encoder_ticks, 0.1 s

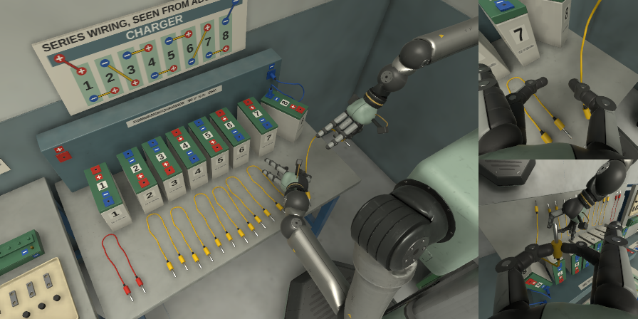R joints 104 41 -103 130 -52 5 91, 408 -17 1074, 2 48 -87, 1 88 48, 9, tips 0 -16 128, 23 83 143, 0 11 130, -23 87 141. L joints -20 4 0 116 -41 -34 93, 477 74 869, 66 -53 -53, -66 -75 -7, 34, tips 0 26 145, 23 -101 130, 0 -25 147, -23 -101 131. Torso joints 812. Base. Camera 4 614 1918, 48 -31 -82, -51 -86 2
3231,2518,880,3524,1460,2106,3085,9,0,-16,128,23,83,143,0,11,130,-23,87,141,1820,2094,2044,3369,1583,1661,3106,34,0,26,145,23,-101,130,0,-25,147,-23,-101,131,812,0,0,2048

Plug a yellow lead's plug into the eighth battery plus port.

3262,2528,913,3526,1441,2158,3105,0,0,-8,124,23,89,140,0,-2,122,-23,89,140,1775,2076,2018,3353,1629,1690,3033,34,0,27,145,23,-103,129,0,-25,147,-23,-103,128,813,0,0,2048
